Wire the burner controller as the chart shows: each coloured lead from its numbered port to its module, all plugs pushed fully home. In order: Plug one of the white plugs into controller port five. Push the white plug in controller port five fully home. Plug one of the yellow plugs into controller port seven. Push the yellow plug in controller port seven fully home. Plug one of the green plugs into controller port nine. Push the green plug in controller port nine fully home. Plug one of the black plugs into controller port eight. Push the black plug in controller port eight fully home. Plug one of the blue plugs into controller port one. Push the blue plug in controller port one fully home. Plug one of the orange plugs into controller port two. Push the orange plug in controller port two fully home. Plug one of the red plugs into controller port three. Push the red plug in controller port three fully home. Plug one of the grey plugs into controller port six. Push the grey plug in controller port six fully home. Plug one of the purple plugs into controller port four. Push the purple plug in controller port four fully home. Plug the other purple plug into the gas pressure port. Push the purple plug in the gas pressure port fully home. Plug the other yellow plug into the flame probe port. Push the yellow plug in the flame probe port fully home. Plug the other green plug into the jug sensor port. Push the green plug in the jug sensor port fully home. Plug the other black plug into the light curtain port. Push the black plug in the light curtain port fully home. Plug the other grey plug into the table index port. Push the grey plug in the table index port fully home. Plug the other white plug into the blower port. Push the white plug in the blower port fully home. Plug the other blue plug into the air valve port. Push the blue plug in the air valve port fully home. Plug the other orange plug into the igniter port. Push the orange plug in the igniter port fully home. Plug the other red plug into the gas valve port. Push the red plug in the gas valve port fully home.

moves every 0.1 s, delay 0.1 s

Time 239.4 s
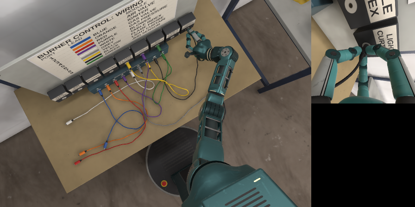C583 R542778372455534583556439556008t500488651i513507651m491505651e556743272

hold
hold
R501502498t500511494i484491491m514492491
Rt500501500i499500500m501500500
R502501497t500499500i501500500m499500500
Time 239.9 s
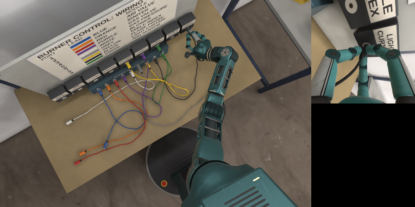C583 R542778372455534583556439556009t500487651i513508652m490506651e556743272

R502501496t500499500i501501500m499501500
R502500496t500498499i501500499m499501499
R502500496t500497500i500500499m498501500
Ri501501499m498501500
R500500499t500499500m498501500
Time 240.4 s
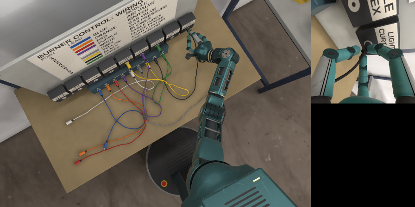C583 R543778370455535582556439556016t500484651i516509652m488507652e556744270

hold
Rt500499500m497502500
R501498498t500497501i500500501m496502501
R504490491t500497501
R507482481499501501500t500497501i500500501
R508481465497503503500m498501500
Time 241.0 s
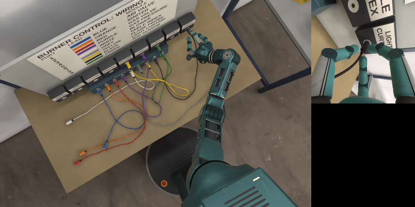C583 R544776368455535582556439556022t500481652i517510652m483510652e556745269

R507485448495505505500
R502492435494506505500
R498497429494509505500
R497504429494514505500
R499509434493519504500
